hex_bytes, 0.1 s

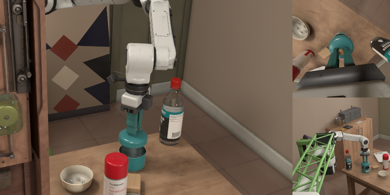R 14 694 1156, 0 100 0, 42 0 91, 19. Camera 822, 3 45 89, 100 -7 0

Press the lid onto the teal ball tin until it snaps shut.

7FF80082B800800800FFF
